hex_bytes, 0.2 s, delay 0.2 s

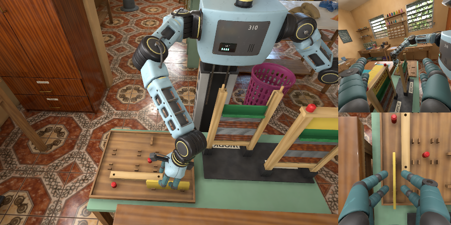R -5 669 319, -31 95 2, 5 0 100, 25, tips 18 -21 131, 19 21 131, -19 21 131, -19 -21 131. L 598 261 549, -95 7 -31, -29 22 93, 112, tips 19 66 131, 19 -66 131, -19 -66 131, -19 66 131. Base. Camera 1556, 1 73 69, 100 -1 0

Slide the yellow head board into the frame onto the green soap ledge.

7997F68F1800800800D428008348008007BF8018007BF801800834801800800800800800800000800800800800800800800800800800800800800800800
